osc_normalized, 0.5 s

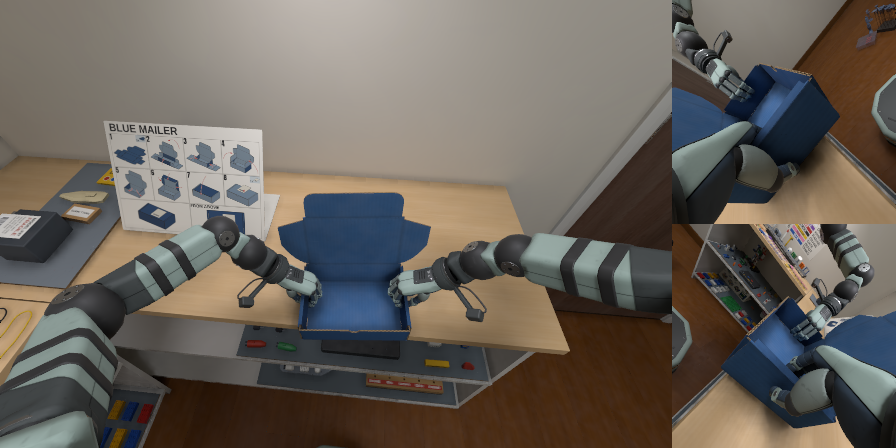R 470 -112 876, -1 6 -100, 4 100 6, 5, tips 13 34 102, 17 50 105, 3 53 104, -11 55 101. L 470 117 835, -1 -4 -100, -4 100 -4, 3, tips 13 -33 103, 18 -49 105, 3 -49 105, -10 -50 101. Base. Head 6 49. Camera 133 8 1510, 66 7 -75, 11 -99 0

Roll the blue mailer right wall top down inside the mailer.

[0.000, 0.000, 0.000, 0.000, 0.000, 0.000, 1.00, -0.006, -0.003, 0.015, 0.002, -0.009, -0.003, 0.000, -0.008, 0.004, 0.004, -0.016, -0.001, 0.000, 0.000, 0.000, 0.000, 0.000, 0.000, 1.00, -0.016, 0.077, 0.059, 0.002, -0.050, 0.027, -0.004, -0.023, 0.015, 0.000, 0.000, 0.000, 0.000, 0.000, 0.000, 0.000, 0.000]
